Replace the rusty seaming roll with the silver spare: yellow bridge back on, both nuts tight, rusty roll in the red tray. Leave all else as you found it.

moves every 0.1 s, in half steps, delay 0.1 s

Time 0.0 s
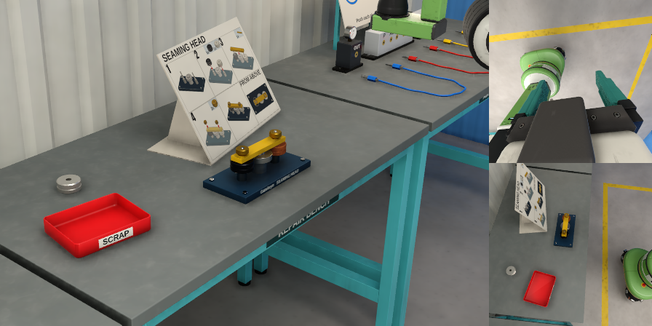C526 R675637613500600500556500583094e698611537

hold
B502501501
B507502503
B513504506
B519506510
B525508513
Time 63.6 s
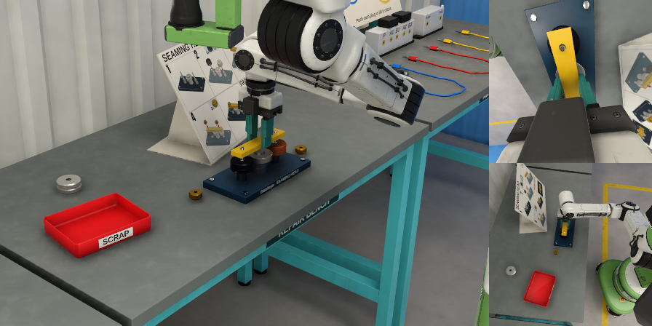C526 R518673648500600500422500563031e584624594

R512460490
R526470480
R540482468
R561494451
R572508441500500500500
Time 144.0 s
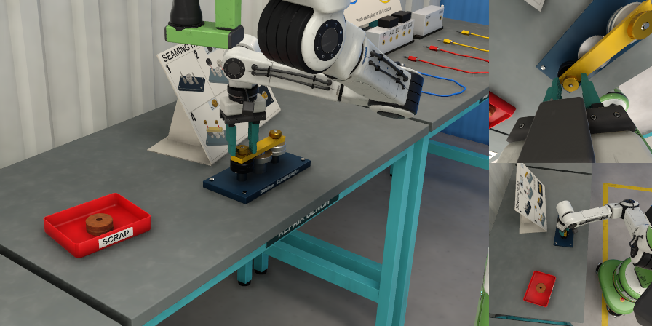C526 R508675636500600500592500540040e584622596

R500500500500392500500e500504498
R500498500500390500500e500502500
R500498500500390500500e502498500
R500500500500390500500e502496502
R502500500500390500500e498502498
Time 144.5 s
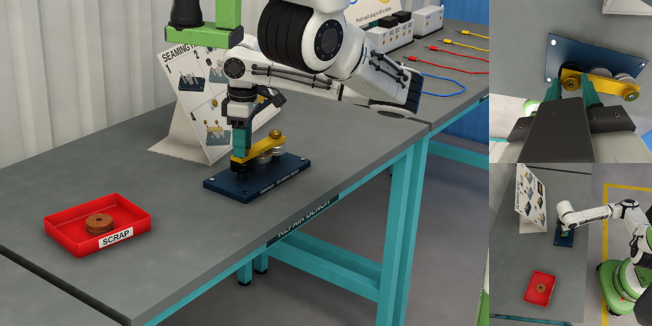C526 R508675636500600500515500599040e584622596

R500500500500390500500e498506498
R500498500500390500500e500500500
R500498500500390500500e500498502
R500498500500390500500e502494502
R500500500500390500500e500502500
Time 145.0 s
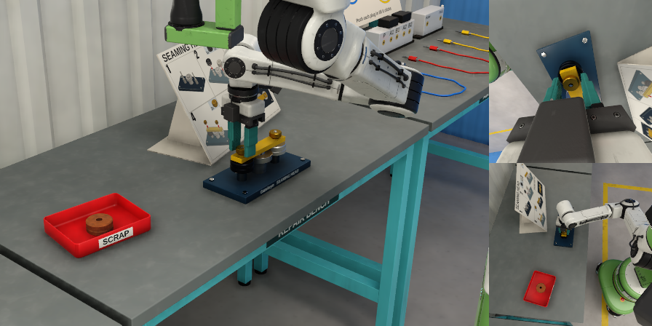C526 R508675636500600500424500565040e584622596

R500500500500406500482e502498500
R500500500500444500500e500502498
Re497512493
Re494522489
R500500500500522500500
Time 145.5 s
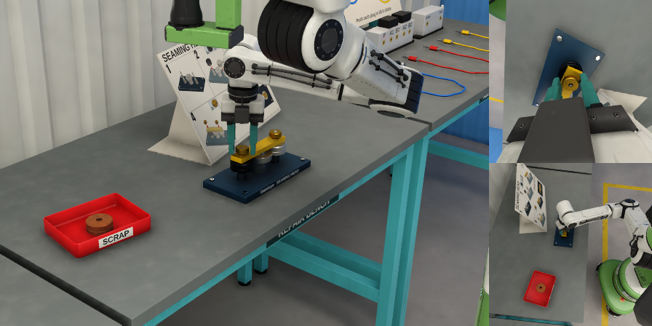C526 R508675636500600500400500506034e584623596

R500500500500566500500e483542479
R500500500500600500500e479544478
R500500500500610500492
R500500500500610500500
R500500500500612500500
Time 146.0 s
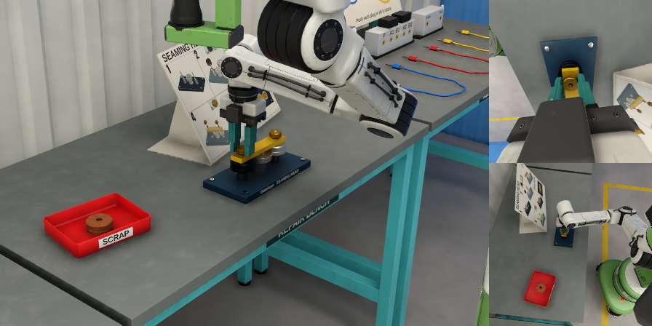C526 R508675636500600500429500570029e578635590

R500500500500614500500
R500500500500610500500e480526487
R500500500500606500500e496504497
R500500500500604500500e500500500
R500500500500606500500e500500500
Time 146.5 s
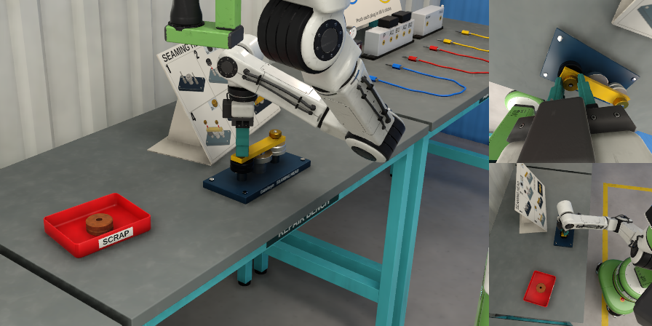C526 R508675636500600500512500599029e574641586

R500500500500606500500e500500500
R500500500500604500500e500500500
R500500500500604500500e500500500
R500500500500604500500e498502500
R500500500500604500500e498502500
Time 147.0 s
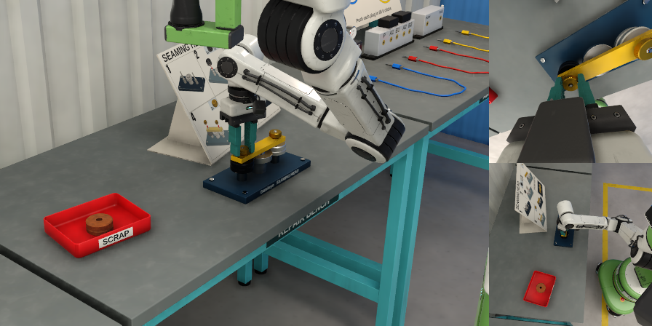C526 R508675636500600500592500538029e574641586

R500500500500606500500e498502500
R500500500500606500500e500498502
R500500500500604500500e500500500
R500500500500604500500e498502500
R500500500500604500500e498502500
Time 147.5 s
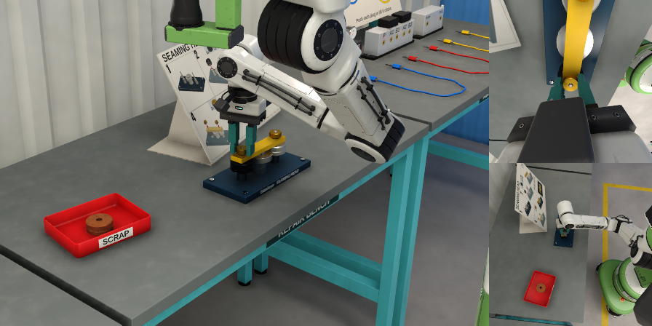C526 R508675636500600500584500446029e573642586

R500500500500606500500e502498502
R500500500500608500500
R500500500500610500511e472530483
R500500500500580500500
R500500500500538500500e493506495
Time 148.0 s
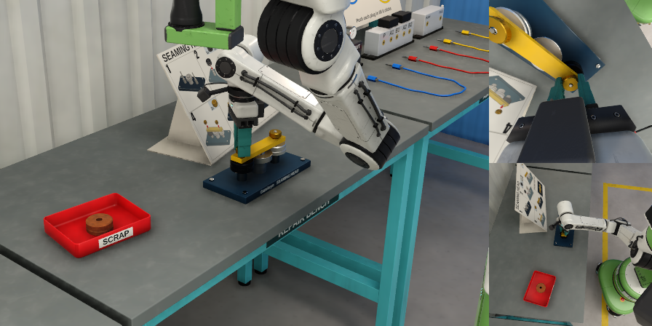C526 R508675636500600500504500400029e569646584

hold
R500500500500502500500
hold
hold
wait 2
R500498500500452500500
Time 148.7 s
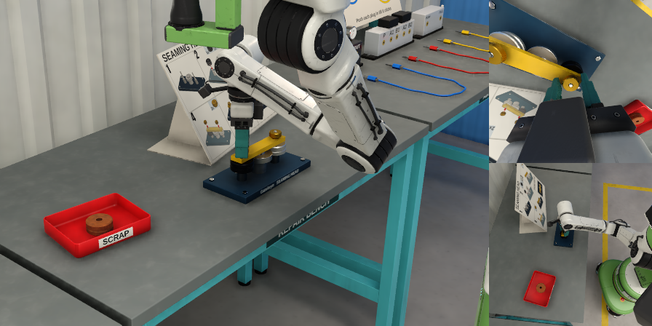C526 R508675636500600500494500400040e569646583

R500498500500404500500
R502498500500386500500
R500500500500386500500e544442531
R500500500500384500500
R500500500500384500500
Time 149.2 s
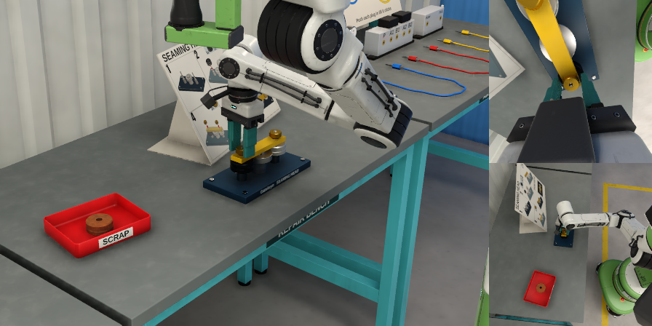C526 R508675636500600501579500439040e580632591

R500500500498384500500
R500498500498384500500
R500498500500388502500e516464515
R500500498500390502500e507484505
R500500500500390500500e500500498
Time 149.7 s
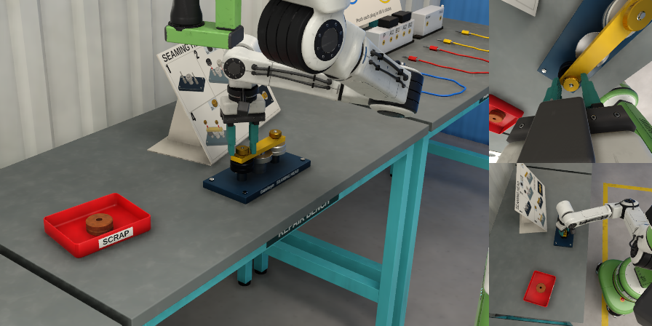C526 R508675636500600500592500538040e584622596

R500498500500388500500e496508497
R500500500500390500500e502496502
R502500500500390500500e502498500
R502498500500390500500e500500500
R500500498500390500500e500500500
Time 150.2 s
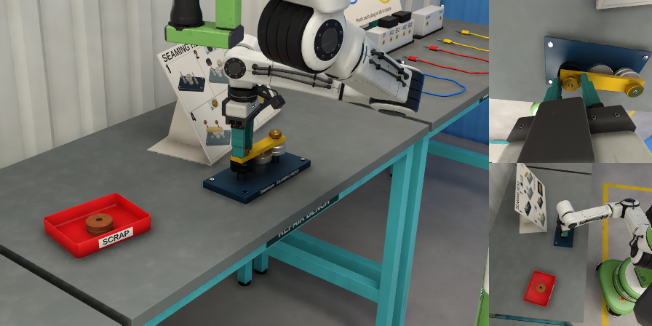C526 R508675636500600500526500597040e584622596

R500498500502390500500e498504498
R500500500500388500500e496506497
R500500500500390500500e500500500
R500500500500390500500e500498502
R500498500500390500500e502496502
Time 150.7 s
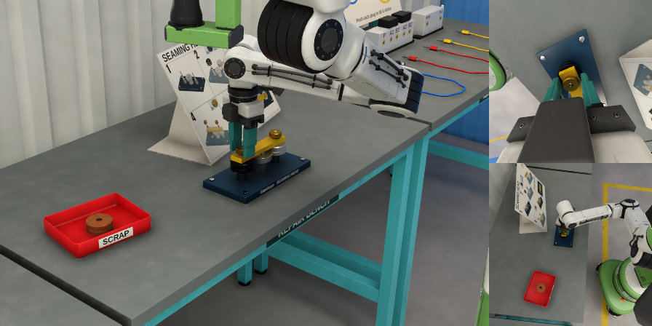C526 R508675636500600500424500566040e584622596

R500498500500390500500e500502500
R500500500502404500477e502498500
R500500500502442500500e500502498
R500498500500478500500
hold
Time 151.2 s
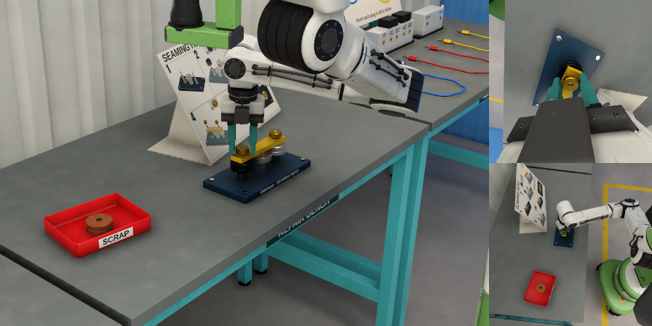C526 R508675636500600500400500505032e584622596

R500500500
hold
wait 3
R500500500500544500500e490528486
R500500500500588500500
R500500500500606500500
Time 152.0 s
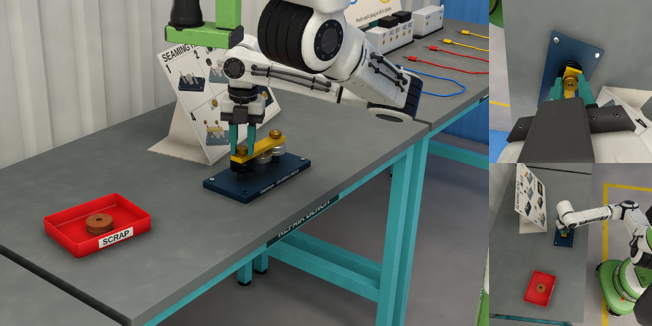C526 R508675636500600500403500525029e583624595

R500500500500608500500
R500500500500610500500e479540480
R500500500500608500500e487522490
R500500500500608500500e494506497
R500500500500608500500e498502498
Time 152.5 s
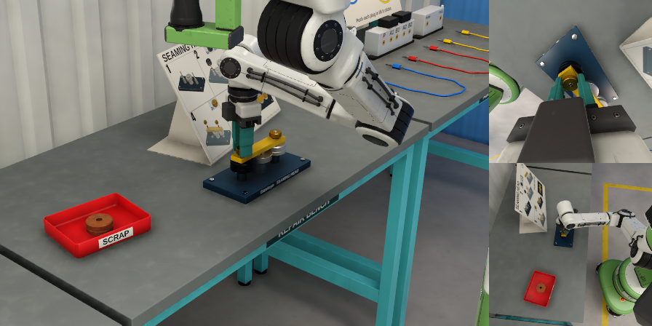C526 R508675636500600500468500595029e578635590

R500500500500608500500e498502498
R500500500500608500500e498502500
R500500500500608500500e502496502
R500500500500608500500e503494505
R500500500500608500500e498504498
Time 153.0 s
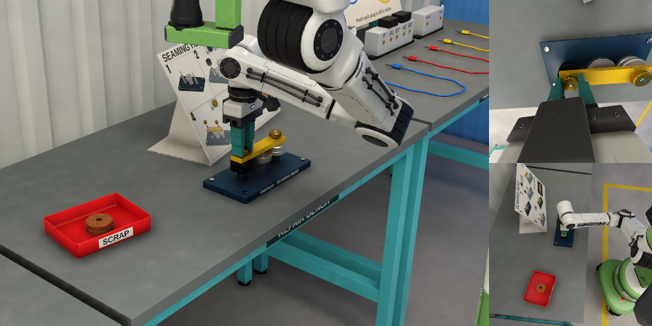C526 R508675636500600500570500572029e578634590

R500500500500608500500e496504497
R500500500500608500500e500498500
R500500500500608500500e500498502
R500500500500608500500e500500500
R500500500500604500500e503494505
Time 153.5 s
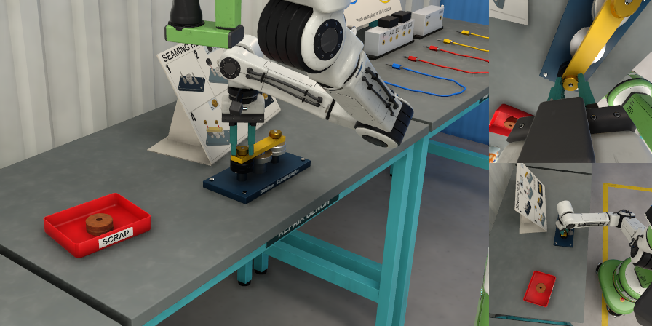C526 R508675636500600500600500491029e578635590

R500500500500580500500e502498502
R500500500500554500500
R500500500500542500500e495508495
R500500500500538500500e505490505
R500500500500538500500
